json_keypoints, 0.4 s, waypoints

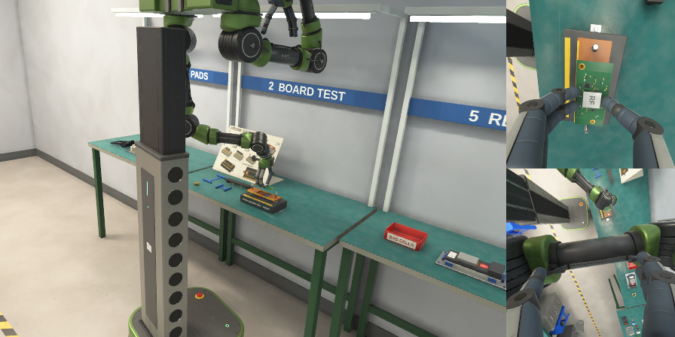R 266 -214 1619, 0 0 -100, 100 0 0, 126, tips 0 -75 146, 12 74 147, -12 74 147. L 422 -18 915, 0 0 -100, 98 22 0, 32, tips 0 25 145, 12 -24 146, -12 -24 146. Base. Camera -719 -1320 1572, 60 73 -32, 79 -61 6
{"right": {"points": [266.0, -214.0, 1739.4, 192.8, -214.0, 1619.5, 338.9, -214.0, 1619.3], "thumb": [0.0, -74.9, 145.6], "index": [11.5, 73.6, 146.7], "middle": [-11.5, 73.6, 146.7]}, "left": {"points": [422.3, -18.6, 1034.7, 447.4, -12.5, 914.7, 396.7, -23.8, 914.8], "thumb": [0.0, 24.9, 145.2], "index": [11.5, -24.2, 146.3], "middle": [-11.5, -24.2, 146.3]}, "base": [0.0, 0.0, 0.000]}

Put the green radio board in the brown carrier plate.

{"right": {"points": [266.1, -213.5, 1739.5, 192.8, -213.4, 1619.6, 338.9, -213.4, 1619.3]}, "left": {"points": [421.5, -21.7, 1009.8, 439.2, -18.0, 889.7, 402.9, -26.0, 889.9], "thumb": [0.0, 15.1, 142.2], "index": [11.5, -17.5, 144.7], "middle": [-11.5, -17.5, 144.6]}, "base": [-0.2, 0.2, 0.000]}
